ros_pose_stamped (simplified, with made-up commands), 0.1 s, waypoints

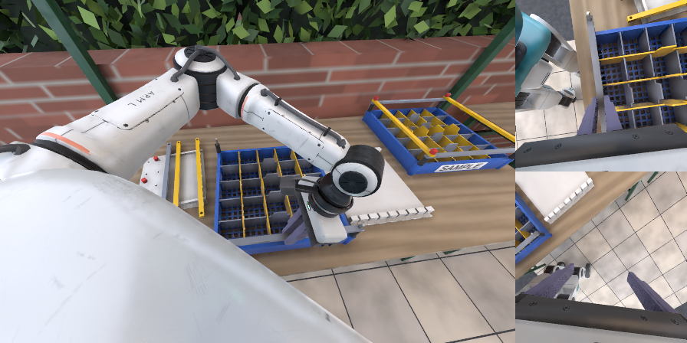R 350 -370 295, 0 1 -100, -8 -100 -1, 128. L 310 59 108, -16 20 -97, 77 64 0, 15. Base. Head 33 50. Camera 135 42 550, 54 35 -77, 54 -84 0
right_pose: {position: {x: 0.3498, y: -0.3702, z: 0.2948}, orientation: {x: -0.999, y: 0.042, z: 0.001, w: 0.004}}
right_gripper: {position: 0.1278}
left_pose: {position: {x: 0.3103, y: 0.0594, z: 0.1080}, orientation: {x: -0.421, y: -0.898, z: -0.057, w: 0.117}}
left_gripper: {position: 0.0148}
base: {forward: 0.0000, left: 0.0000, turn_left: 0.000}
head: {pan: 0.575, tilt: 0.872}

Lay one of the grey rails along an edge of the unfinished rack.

right_pose: {position: {x: 0.3487, y: -0.3710, z: 0.2951}, orientation: {x: -0.999, y: 0.042, z: 0.007, w: 0.004}}
left_pose: {position: {x: 0.3098, y: 0.0603, z: 0.1076}, orientation: {x: -0.422, y: -0.898, z: -0.053, w: 0.114}}
left_gripper: {position: 0.0298}
base: {forward: 0.0000, left: 0.0000, turn_left: -0.001}
head: {pan: 0.566, tilt: 0.872}
